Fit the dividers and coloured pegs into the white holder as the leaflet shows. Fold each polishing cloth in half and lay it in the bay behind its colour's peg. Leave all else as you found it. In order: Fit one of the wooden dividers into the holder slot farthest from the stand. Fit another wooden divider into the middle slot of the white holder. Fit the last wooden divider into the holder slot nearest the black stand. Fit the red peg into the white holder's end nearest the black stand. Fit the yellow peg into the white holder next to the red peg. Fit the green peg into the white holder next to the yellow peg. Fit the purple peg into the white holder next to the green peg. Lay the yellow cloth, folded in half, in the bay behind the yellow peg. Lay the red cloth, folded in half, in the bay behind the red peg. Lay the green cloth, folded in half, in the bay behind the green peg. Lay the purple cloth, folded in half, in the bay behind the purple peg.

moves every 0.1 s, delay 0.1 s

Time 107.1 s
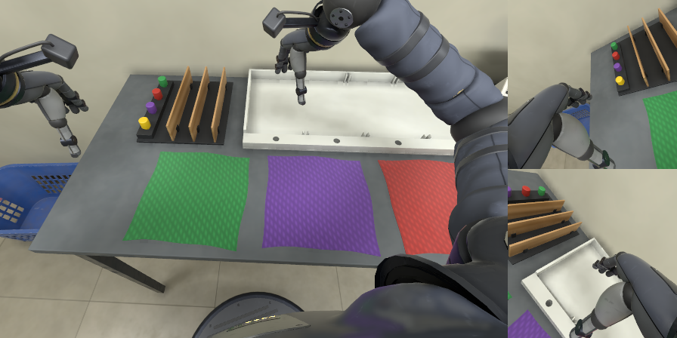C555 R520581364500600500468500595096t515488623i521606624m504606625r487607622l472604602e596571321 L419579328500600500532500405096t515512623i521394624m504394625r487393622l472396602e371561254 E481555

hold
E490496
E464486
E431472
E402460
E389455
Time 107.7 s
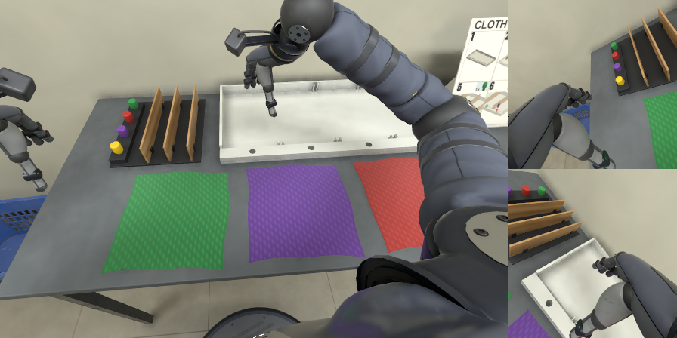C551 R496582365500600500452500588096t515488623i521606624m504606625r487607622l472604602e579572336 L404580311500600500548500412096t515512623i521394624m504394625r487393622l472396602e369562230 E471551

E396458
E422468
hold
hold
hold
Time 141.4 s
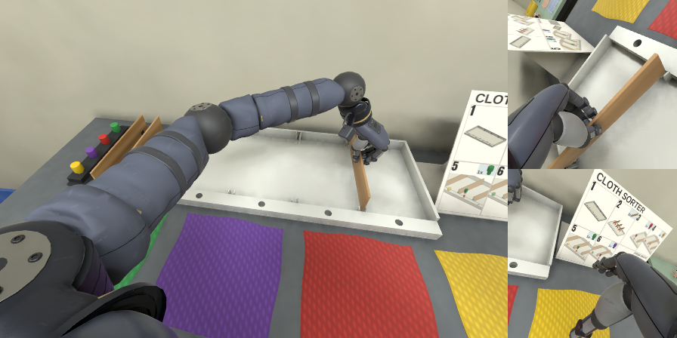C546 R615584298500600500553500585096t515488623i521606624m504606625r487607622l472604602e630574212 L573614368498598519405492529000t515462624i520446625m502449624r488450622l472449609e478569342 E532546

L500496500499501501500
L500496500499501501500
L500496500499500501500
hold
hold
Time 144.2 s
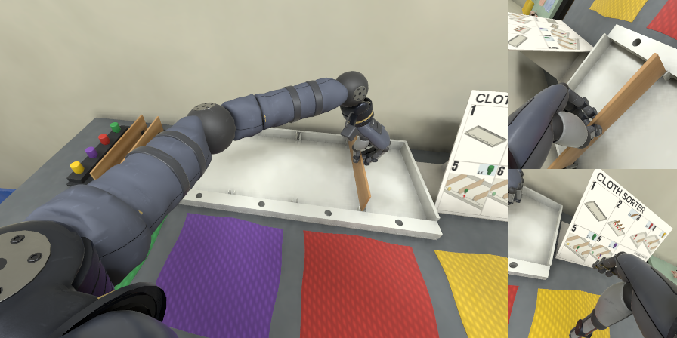C546 R615584298500600500553500585096t515488623i521606624m504606625r487607622l472604602e630574212 L573614368496598519405490530000t515462624i520447625m502449624r488451621l472449609e479569341 E532546

L500495500
L500496501
L500497502
L500499502
L500501501
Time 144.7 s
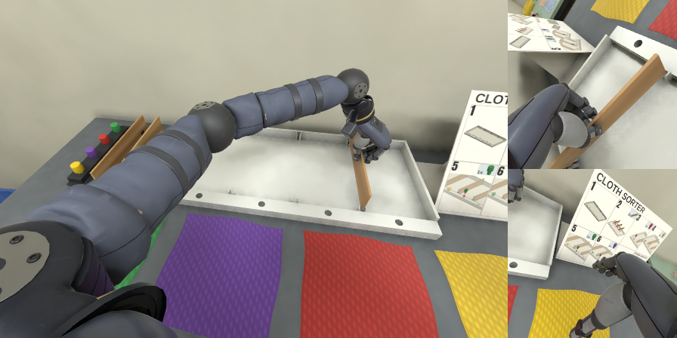C546 R615584298500600500553500585096t515488623i521606624m504606625r487607622l472604602e630574212 L573613368496598519405490530000t515462624i520447625m502449624r488451621l472449609e480568341 E532546

L499502501
L499503501
L499504501
L500505501
L500506501
L499506501
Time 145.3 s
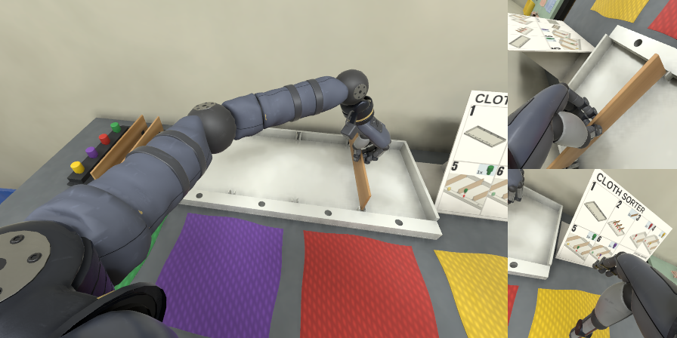C546 R615584299500600500553500585096t515488623i521606624m504606625r487607622l472604602e630574212 L573614369496598519405490530000t515462624i520447625m502449624r488451621l472449609e480569341 E532546

L499505501
hold
hold
L500503502
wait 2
L499503502499500501500
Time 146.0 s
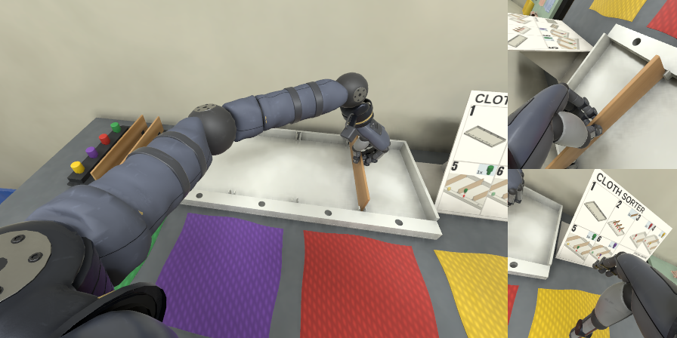C546 R615584299500600500553500585096t515488623i521606624m504606625r487607622l472604602e630574213 L573615368496598520405490530000t515462624i520447625m502449624r488451621l472449609e480569341 E532546

L499504501
L499505501
L499506501498499500500
L499506501
L500507501e501499500
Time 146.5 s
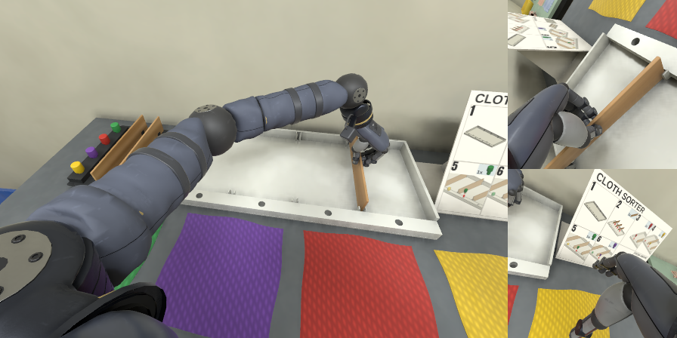C546 R615584299500600500553500585096t515488623i521606624m504606625r487607622l472604602e630574212 L573616368496598518405490530000t515462624i520447625m502449624r489451621l472449609e480570341 E532546

L500508501m503513493r500504497
L499508501
L499508500
L500508500m502512494r500503498
L500509500
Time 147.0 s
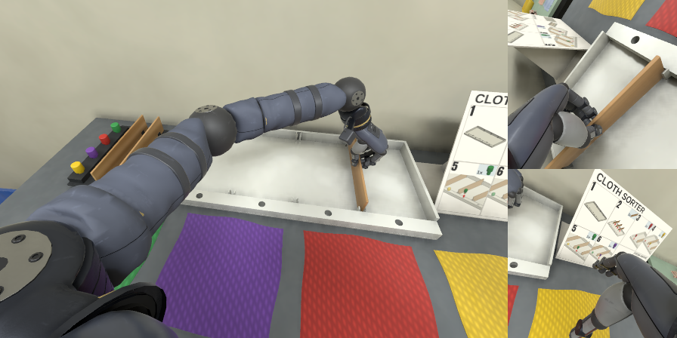C546 R615584299500600500553500585096t515488623i521606624m504606625r487607622l472604602e630574212 L573618368496598518405491529000t515462624i520447625m503449624r488451620l472449609e480570341 E532546

L499509500
L499508500
L499508499
Lr501502499
hold
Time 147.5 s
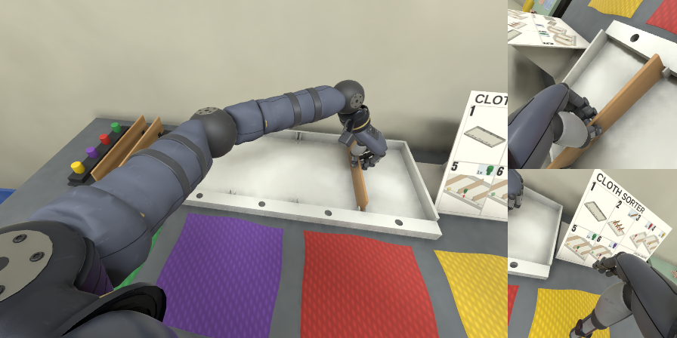C546 R615584299500600500553500585096t515488623i521606624m504606625r487607622l472604602e630574212 L573619369496598518405491529000t515462624i520447625m503449625r488450620l472449609e480571341 E532546

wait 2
L500506499
L500504500
L499503499
L499501499
L500499499
L500498499
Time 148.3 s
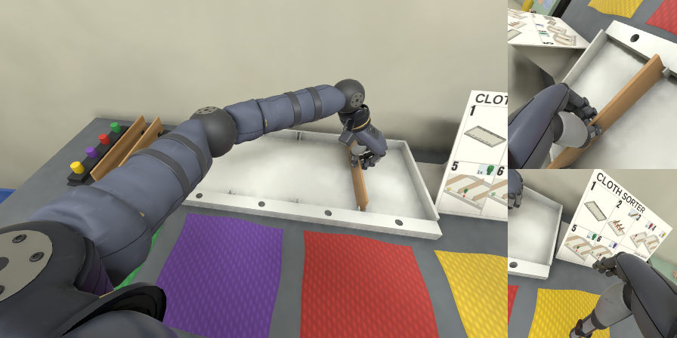C546 R615584298500600500553500585096t515488623i521606624m504606625r487607622l472604602e630574212 L573619368495598517405490529000t515462624i521446625m503448625r488450620l472449609e480570341 E532546

L500497499
hold
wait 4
L500497500
L500496500
hold
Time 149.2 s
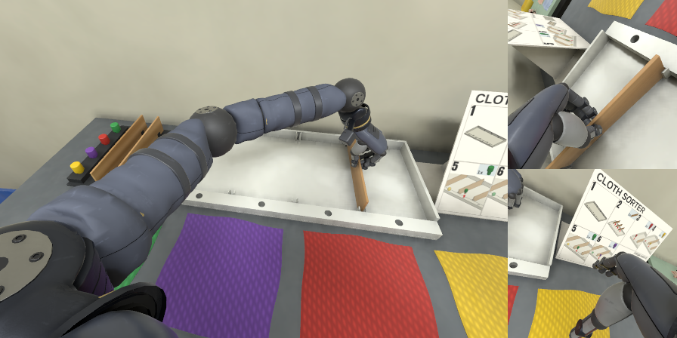C546 R615584298500600500553500585096t515488623i521606624m504606625r487607622l472604602e630574212 L573619368495598517405490529000t515462624i521446625m503448625r488450620l472449609e480570341 E532546

hold
L499498499
hold
hold
L500497499m502513492r500501499
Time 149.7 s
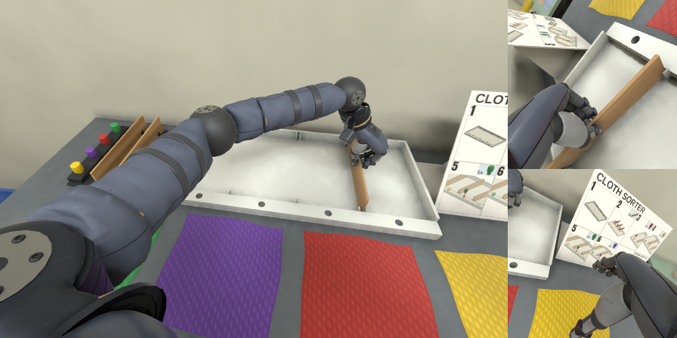C546 R615584298500600500553500585096t515488623i521606624m504606625r487607622l472604602e630574212 L573618368495598517405490529000t515462624i521446625m503448625r488450620l472449609e480570341 E532546

L500496499
L500494500
L500494500m504515490r500501500
hold
L499500499
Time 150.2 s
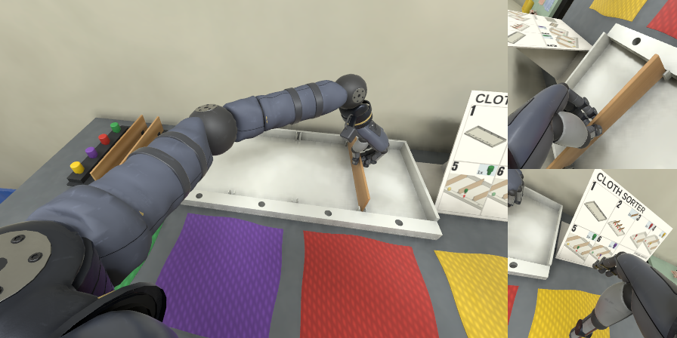C546 R615584298500600500553500585096t515488623i521606624m504606625r487607622l472604602e630574212 L573616368495598517405490529000t515462624i520447625m503449624r487450620l472449609e480569341 E532546

L499502499m502513493
L499504499
L500506499
L500507500m503514491
L499507500
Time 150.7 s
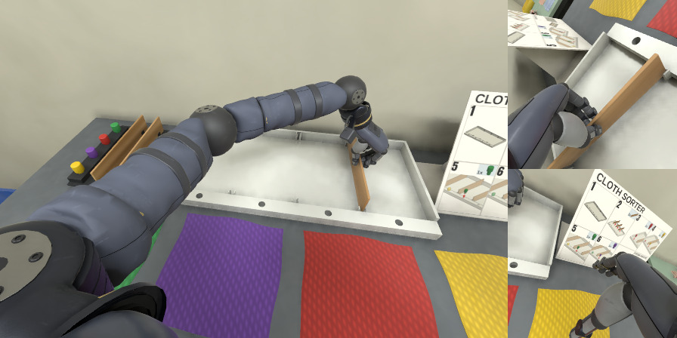C546 R615584298500600500553500585096t515488623i521606624m504606625r487607622l472604602e630574212 L573617368496598517405491529000t515462624i520447625m502449625r487450621l472449609e480570341 E532546

L499506499
hold
hold
L500505500
hold
L499506500
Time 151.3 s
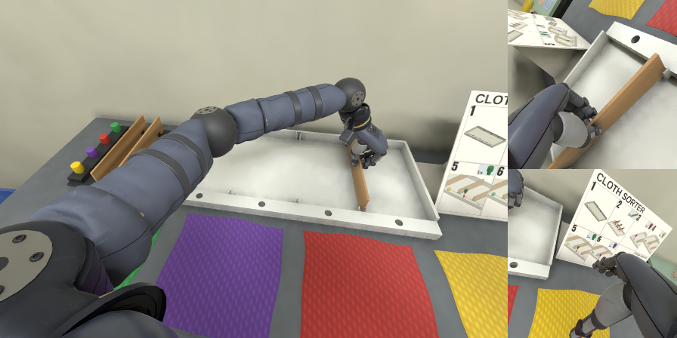C546 R615584298500600500553500585096t515488623i521606624m504606625r487607622l472604602e630574212 L573618368496598517405491529000t515462624i520447625m503449624r487450621l472449609e480570341 E532546

L499508500
L499508500
L500508500
L500510500m502513492
L499511500
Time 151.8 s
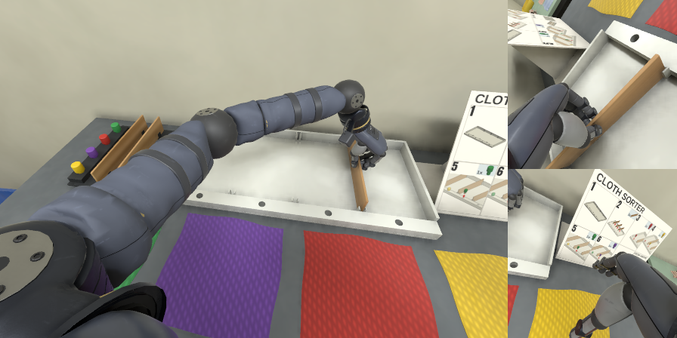C546 R615584299500600500553500585096t515488623i521606624m504606625r487607622l472604602e631574213 L574619369496598518405491529000t515462624i520447625m503449624r487450621l472449609e481571341 E532546

L499513500
L499514500m500511494
Lt507457474i499522489m500510495r501504498
hold
hold
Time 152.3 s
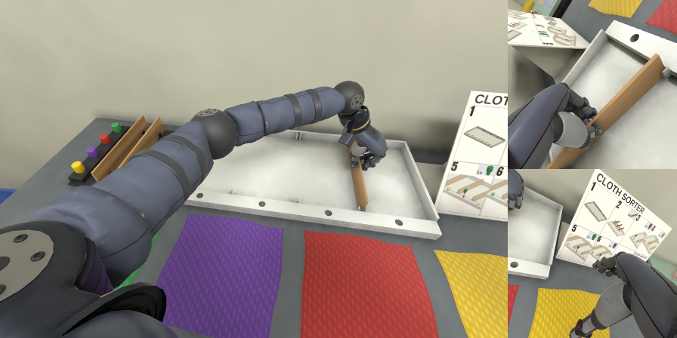C546 R615584299500600500553500585096t515488623i521606624m504606625r487607622l472604602e631574213 L574620369497598518405491529000t515462624i520447625m504449624r488450620l472449609e481571341 E532546

L499512500
L499510500
L499507500
L499505500
L499503500
L499500499500500501500
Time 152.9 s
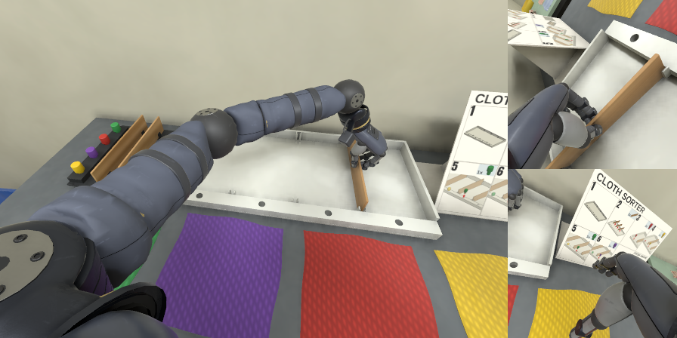C546 R615584298500600500553500585096t515488623i521606624m504606625r487607622l472604602e630574212 L573619368496598518405491530000t516461624i520446625m506448625r488450620l472449609e480571341 E532546

L500498499
L500497499
hold
hold
hold
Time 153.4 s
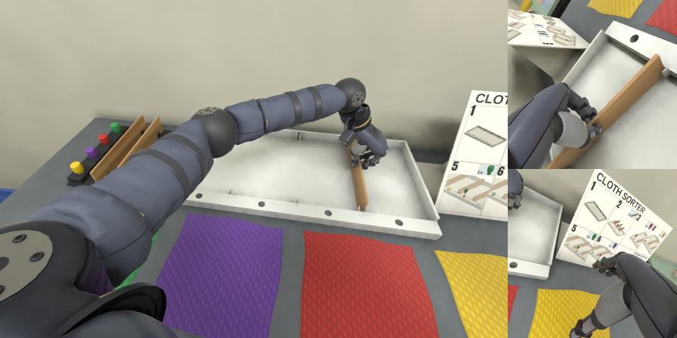C546 R615584298500600500553500585096t515488623i521606624m504606625r487607622l472604602e630574212 L573619368495598517405490530000t516461624i520446625m506448625r488450620l472449609e480571340 E532546

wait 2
L500501500t505458474i499523488m499512493
L500502500
L500504500
hold
L499504500
